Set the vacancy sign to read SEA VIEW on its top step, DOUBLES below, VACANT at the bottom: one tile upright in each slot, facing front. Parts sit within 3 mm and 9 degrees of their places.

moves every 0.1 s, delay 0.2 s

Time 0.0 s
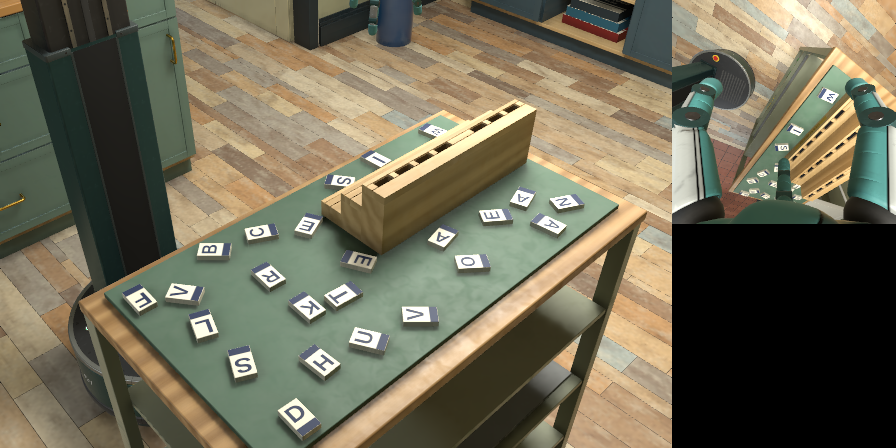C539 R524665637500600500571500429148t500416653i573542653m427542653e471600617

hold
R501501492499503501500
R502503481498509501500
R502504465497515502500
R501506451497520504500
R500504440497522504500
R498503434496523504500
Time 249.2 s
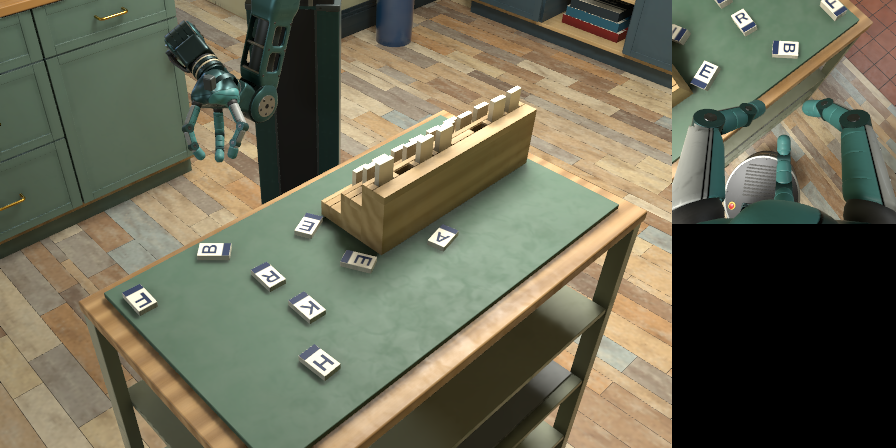C539 R446701548509578438410533528051t500466652i529517653m471517653e451712623

R549503456507489493500
R549503455508491493500
R549504455509492493500
R550505455510494493500
R550506456511495494500
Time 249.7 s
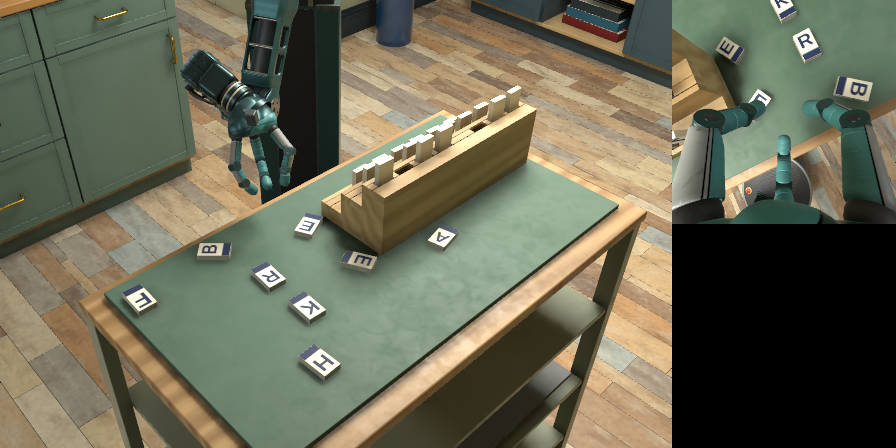C539 R472703526529583453410541517051t500466652i529517653m471517653e456705604

R550507458512497494500
R548510461513498495500
R545513465514500496500
R540519473515502497500
R532524481514503498500
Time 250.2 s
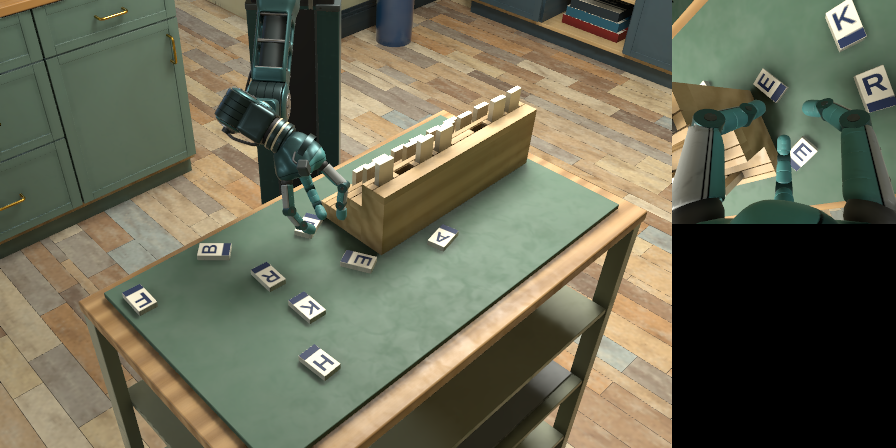C539 R498708507539589475413544522051t500466652i529517653m471517653e465691585

R519527490508502499500
R506526496
R499517499500501500500
hold
hold
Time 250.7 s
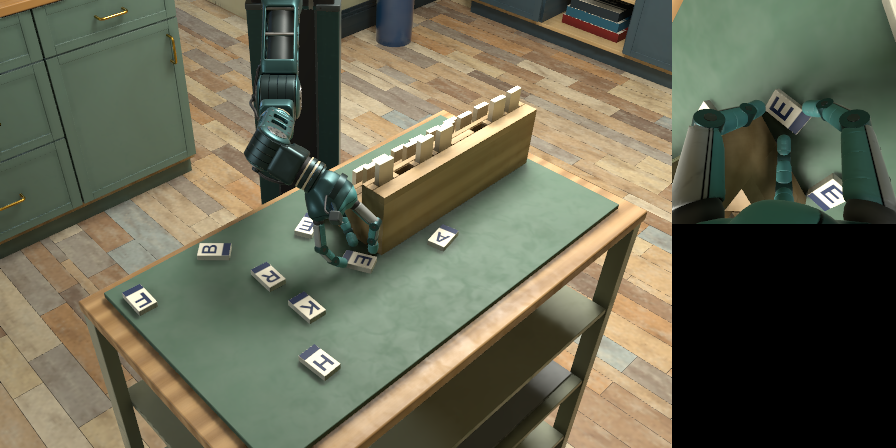C539 R507720502540591486414542530051t500466652i529517653m471517653e470686581

R499500500
R500500500i491495500m509495500
Ri492495501m508495501
Ri490495500m509495500
Ri489494498m511494498
Ri488493496m512493496
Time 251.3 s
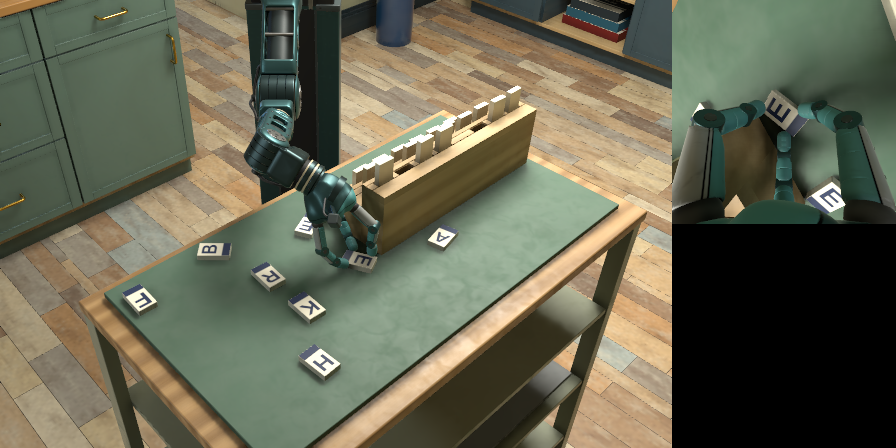C539 R507720502540591486415542531041t500466652i523513654m477513654e470686581

Ri490495497m510495497
hold
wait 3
R500491500
R497479500
R485468501497499500500
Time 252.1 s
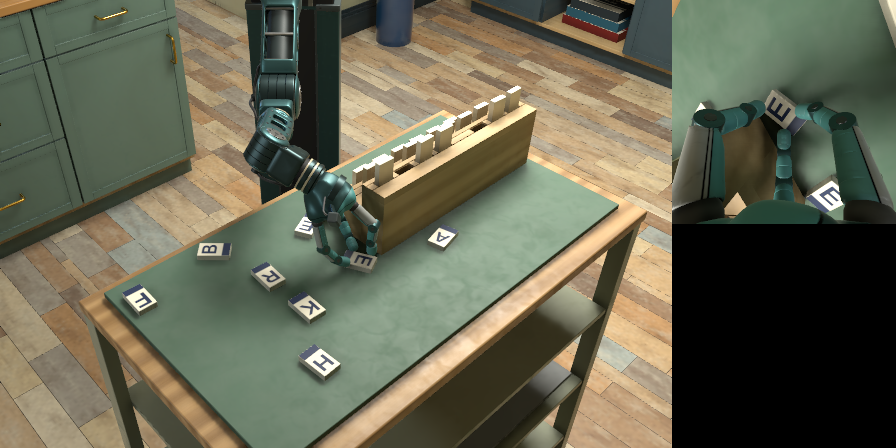C539 R507720502539591486414542531038t500466652i521512654m479512654e470686580

R469466505495497500500
R455473513
R445483521499498499500
R441493527
R441498529500499501500
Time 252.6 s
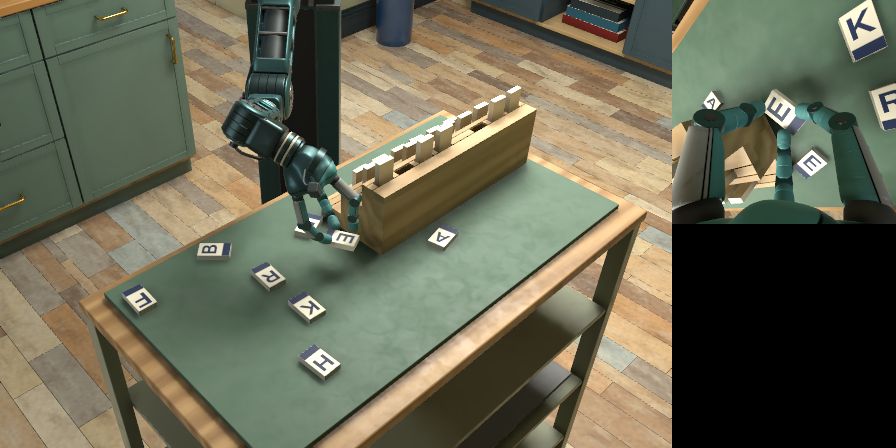C539 R493705505540590482414543526038t500466652i521512654m479512654e460686581

R444503531
R447509532501500501500
R454520529504502500500
R465530523506503499500
R481533514
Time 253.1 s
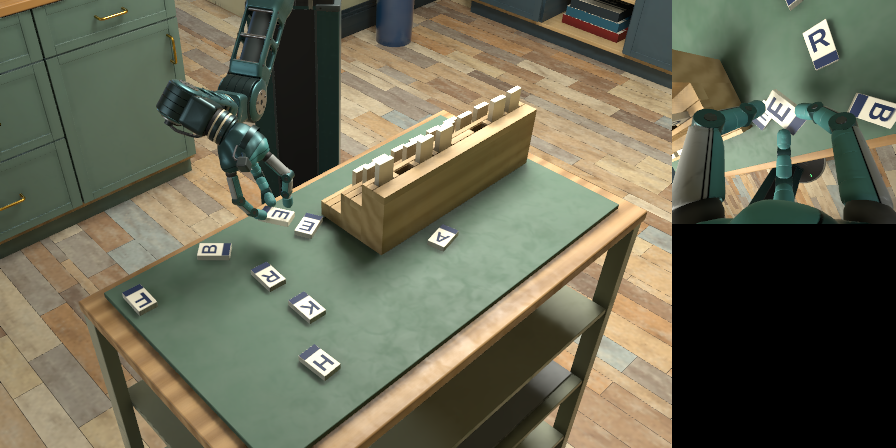C539 R464707520539590482413543526038t500466652i521512654m479512654e446692591

R493528505502501500500
R500517500
R500506499
R500501500
hold
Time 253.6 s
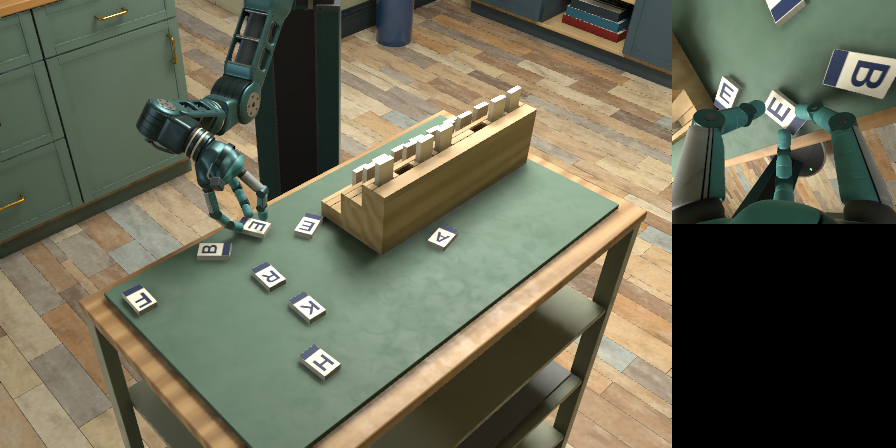C539 R457719525540591486415542530038t500466652i521512654m479512654e445695595

Ri506504500m496502500
Ri509505500m493504500
Ri508505499m491505500
Rm494503500
Ri500500499m499501499
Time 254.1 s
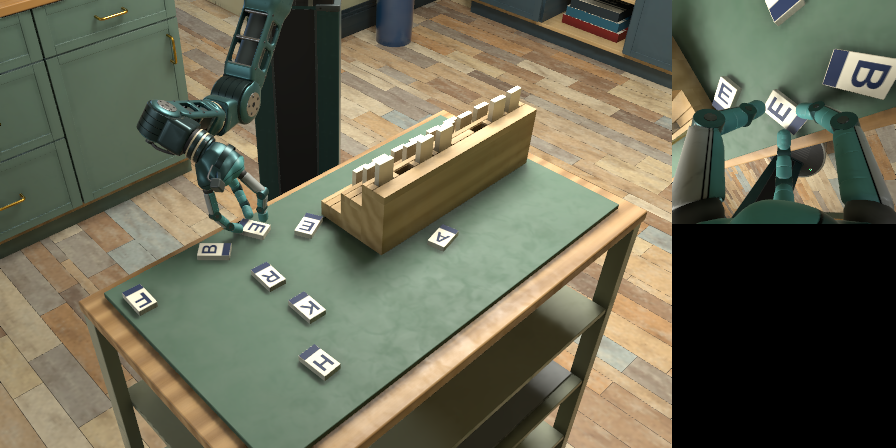C539 R456719525540591486414542530045t500466652i526515654m475514654e445695595

hold
Rm502499499
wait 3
R500488500i501501499m498501499
R501477499500501503500
R503474495502505512500m498501500
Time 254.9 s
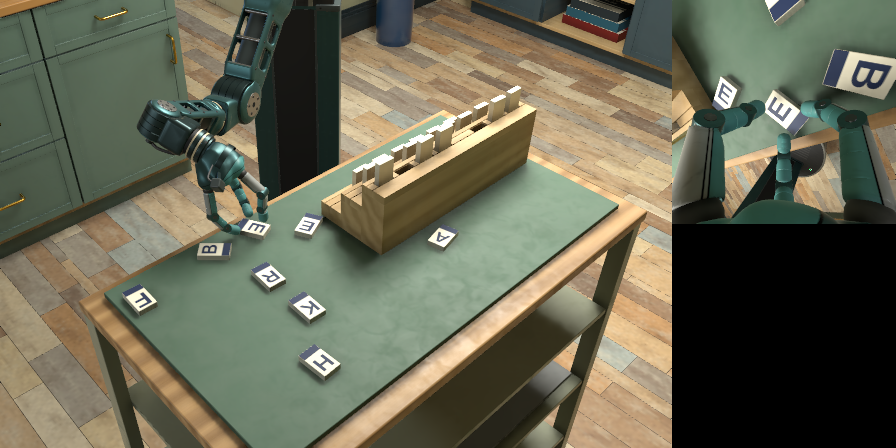C539 R456718525540591486415542530048t500466652i528516653m473516653e445695595

R505479492506509521500
R507489491509515525500
R508497492511520525500
R508502494511523524500
R506503496509524523500
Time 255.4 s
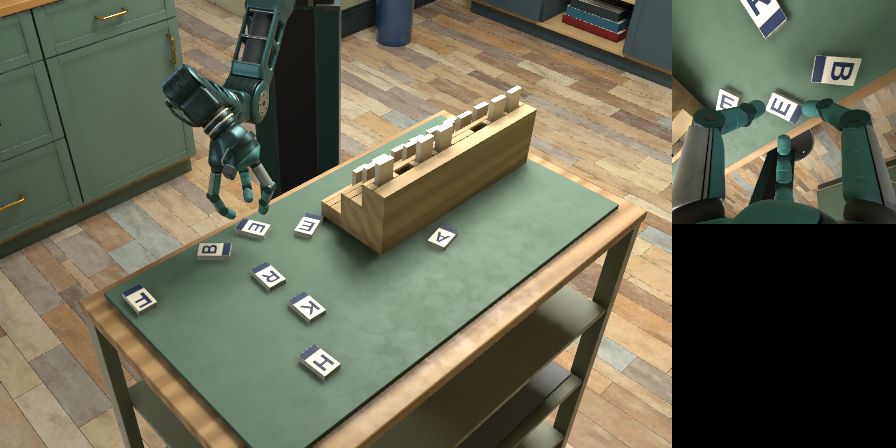C539 R458710522505600493414508551050t500466652i529517652m471517653e454691588

R506503497507526523500
R506502498505526524500
R507499499502525524500
R507498499500524525500
R506497500497523527500
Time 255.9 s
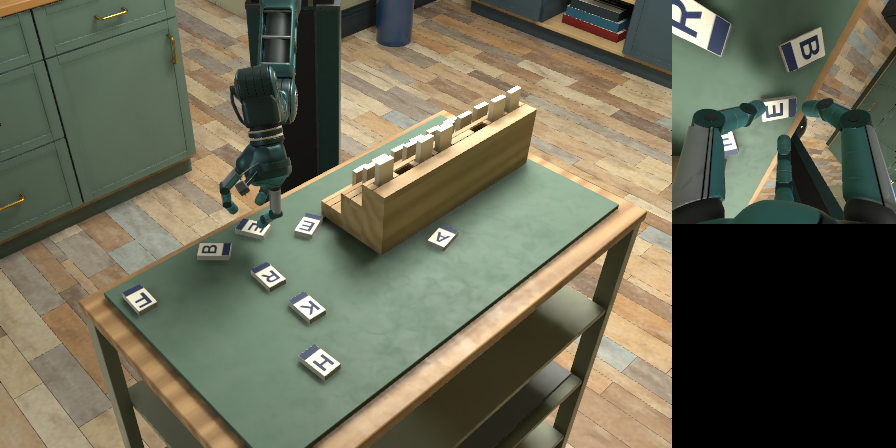C539 R460711521465593511450471582050t500466652i529517652m471517653e471689583

R506499501497521528500
R507508504498515528500
R506517505499510527500
R503525504500505518500
R501526501
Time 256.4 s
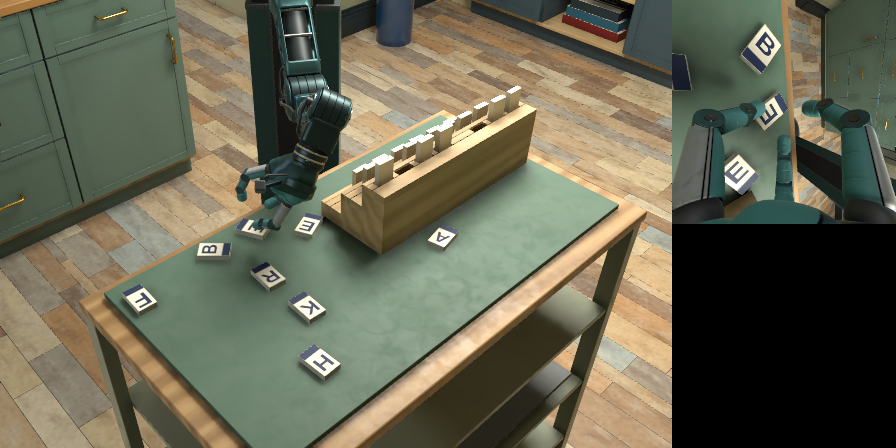C539 R463713523432569524495462592050t500466652i529517652m471517653e486689585

R499517500
R499507501
R499501500500499500500
R500500500
Rt500503500i498499500m503498500
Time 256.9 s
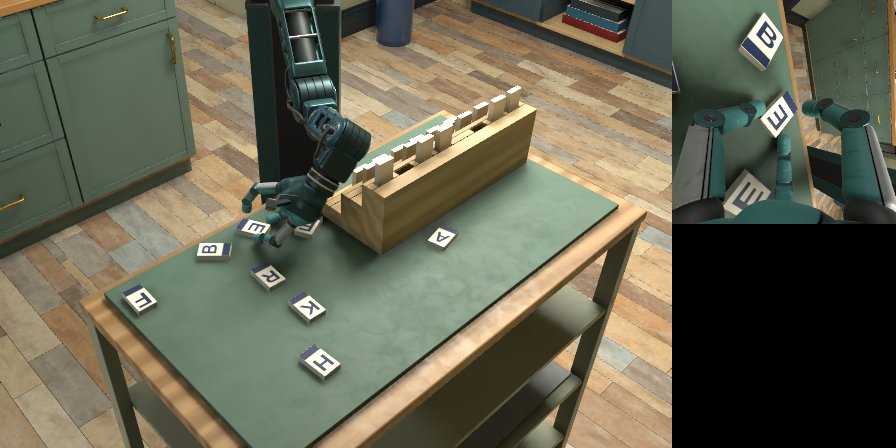C539 R463720523428564525499462592050t500466652i529517652m471517653e487690587

R499499500500501500500t500508500i493496500m508496500
R497499500t500512500i490494500m511494500
Rt500512500i490494500m511494500
Rt500503500i498499500m502499499
Rt500508496i490494495m512493494
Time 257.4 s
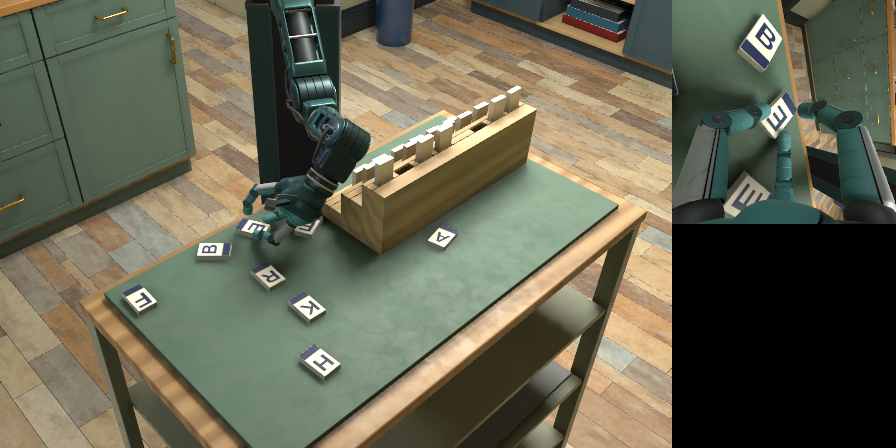C539 R462719523428564526499462592031t500477653i521512652m479512653e487690586

Rt500516491i481489488m523487486
Rt500518491i480488488m524486486
Rt500511495i495497498m516491492
R500498500i504502503
R500489500
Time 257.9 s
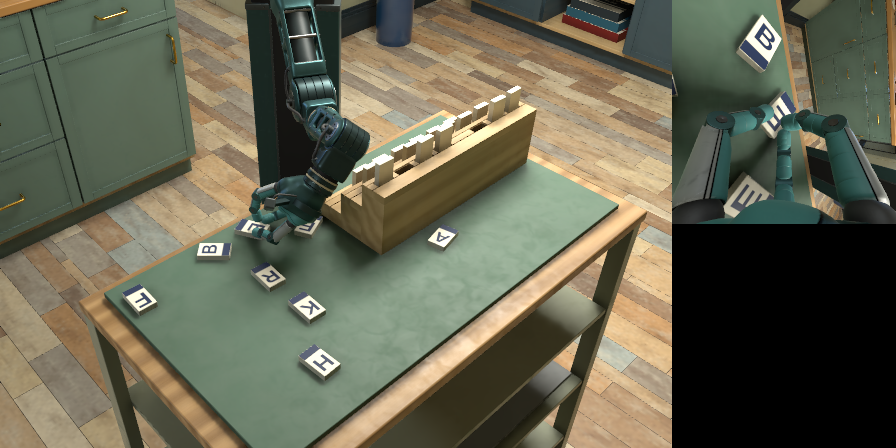C539 R462719523428564526499462592016t500477652i502501642m479512653e487690586

R501477500500498500500i503502502
R503468500502489502500
R505465500504478504500
R507468501506471507500
R508472502508469509500
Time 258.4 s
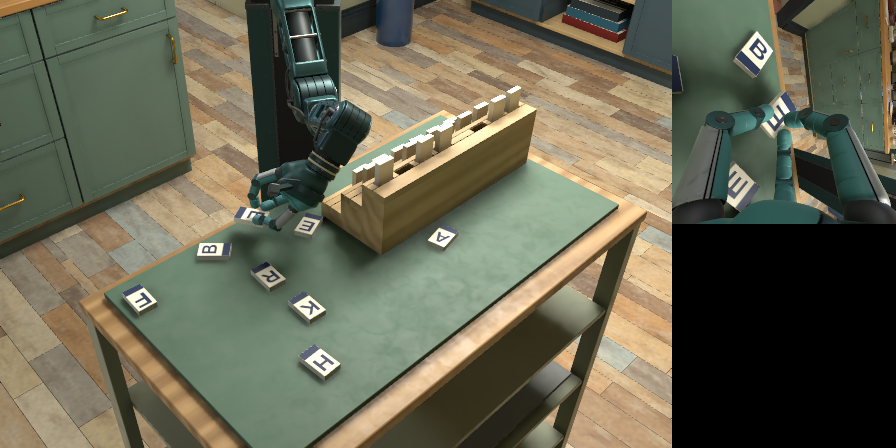C539 R463708522423562516486459590020t500477652i508505646m480512653e488691588

R508476502509468511500t500514494i497498498m519489490
R508479502509468513500t500511495i499500500m516491492
R508482502509469514500
R509483502509469515500i501501501
R510483502509470516500
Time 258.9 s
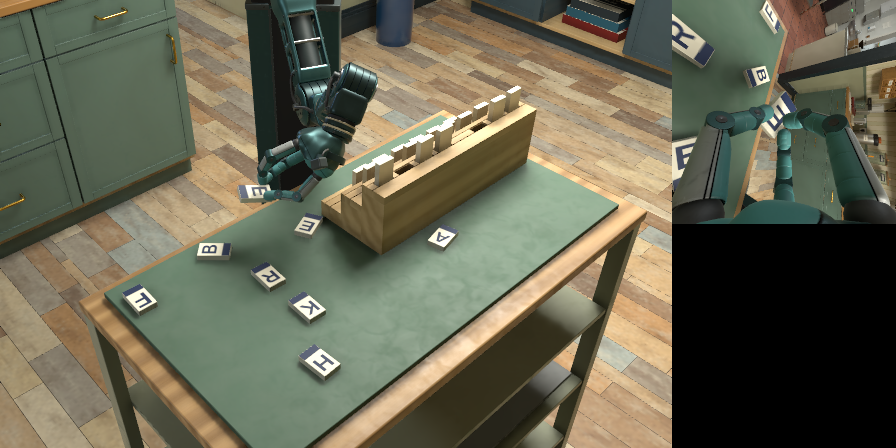C539 R467695522414546476451441564020t500477652i507504646m480512653e489698597

R510484502508470517500
R511486502508471519500
R511487502508471520500
R512487503507472520500
R512488503507473521500
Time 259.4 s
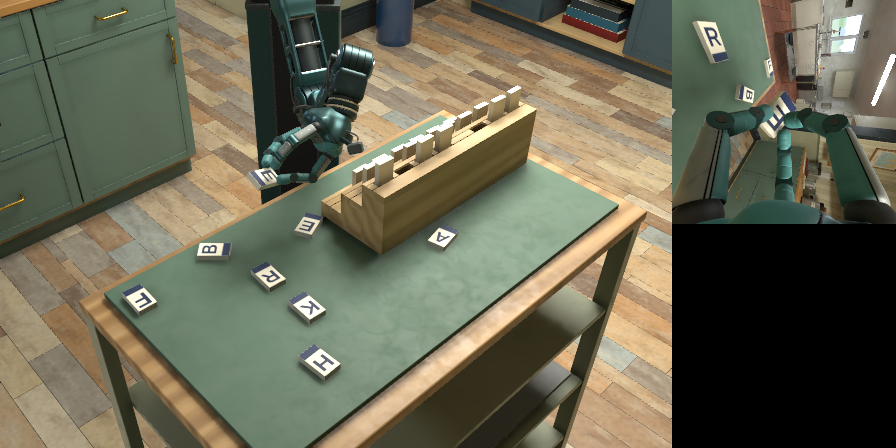C539 R473687523427527437449418525020t500476652i507504646m480512653e488704605

R513489503507473522500
R514490503506473522500
R515490503506473523500
R514490503505474524500
R514491504505475524500
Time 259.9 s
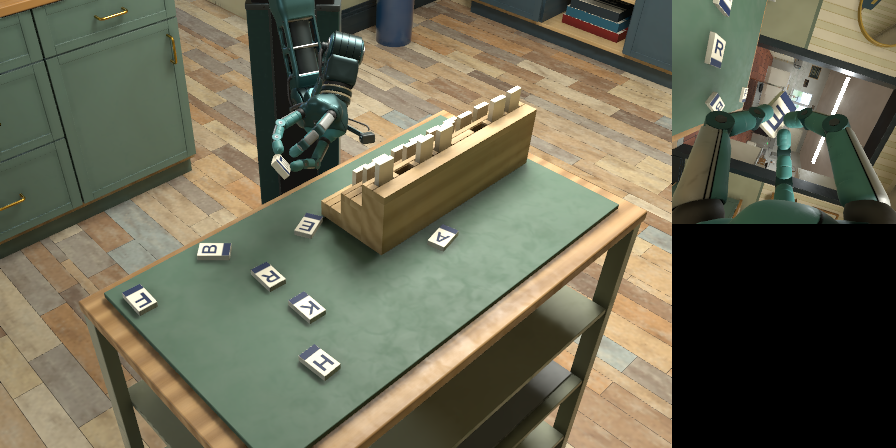C539 R481680524458512410479402496020t500476652i507504646m480512653e486708612

R515492504505475524500
R516493505504475525500
R516493505503476525500
R516493506503476526500
R516493506503476526500
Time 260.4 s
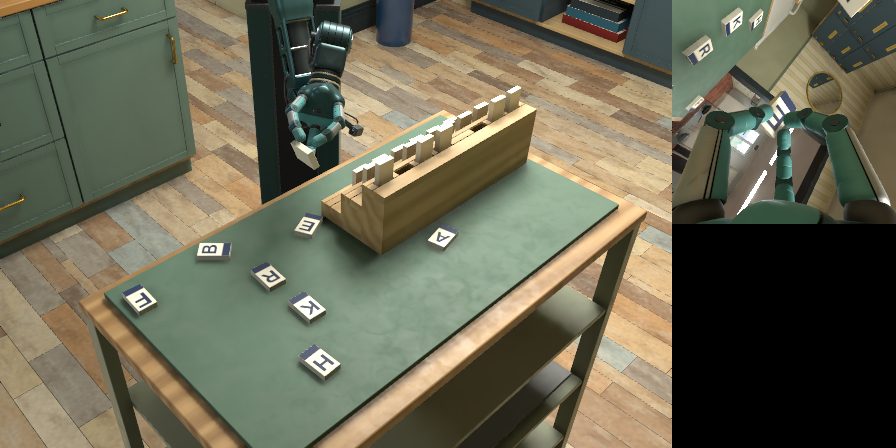C539 R490676526497509400527404490020t500476652i507504646m480512653e483710614

R516495507502476526500
R517495508502476526500
R517496508502477527500
R517496509501477527500
R517498509500477527500
